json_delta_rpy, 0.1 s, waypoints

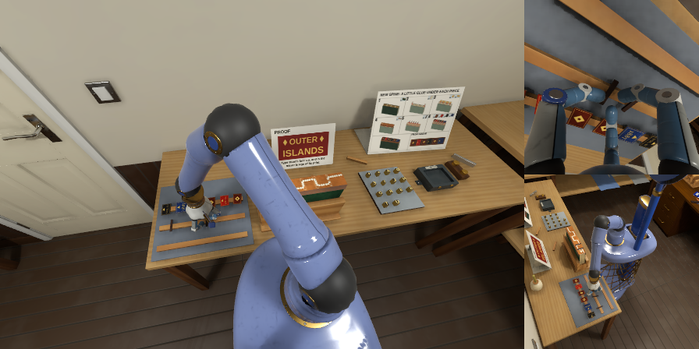R 380 303 833, -1 3 -100, 0 100 3, 21, tips 0 -19 133, 16 9 133, -16 9 132. Base. Head -10 54. Camera 12 138 1596, 58 -10 -81, -18 -98 0

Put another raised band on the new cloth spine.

{"arm": {"position": {"x": 3.0, "y": -0.4, "z": -8.3}, "thumb": {"thumb_x": 0.0, "thumb_y": 0.0, "thumb_z": 0.1}, "index": {"index_x": 0.2, "index_y": 0.1, "index_z": 0.1}, "middle": {"middle_x": 0.1, "middle_y": 0.2, "middle_z": 0.4}}, "base": {"forward": 0.3, "left": 0.0, "turn_left": 0.0}, "head": {"pan": 0.8, "tilt": -0.2}}
